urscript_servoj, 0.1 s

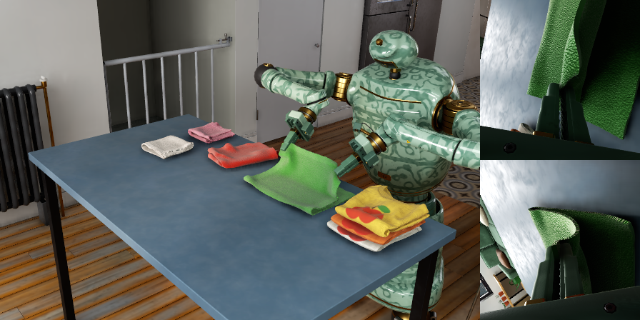R joints 123 41 -98 133 -164 100 -26, 582 -124 882, 76 6 -65, -65 -1 -76, 3. L joints 106 52 -81 132 -156 78 -34, 590 120 885, 72 -35 -60, -64 0 -77, 4. Torso joints 119. Base. Camera 1763 1037 1553, -59 -70 -40, -77 64 0
servoj([2.1492, 0.7159, -1.7048, 2.3161, -2.8613, 1.7432, -0.4548]) # right
rq_move(248) # right
servoj([1.8514, 0.9086, -1.4143, 2.3109, -2.7282, 1.3591, -0.5875]) # left
rq_move(245) # left
set_torso([0.119])
set_base([0.000, 0.000, 0.0000])

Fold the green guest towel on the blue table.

servoj([2.1440, 0.7158, -1.7094, 2.3354, -2.8682, 1.7546, -0.4410]) # right
rq_move(255) # right
servoj([1.8459, 0.9066, -1.4198, 2.3171, -2.7347, 1.3662, -0.5835]) # left
rq_move(255) # left
set_base([0.000, 0.000, -0.0001])
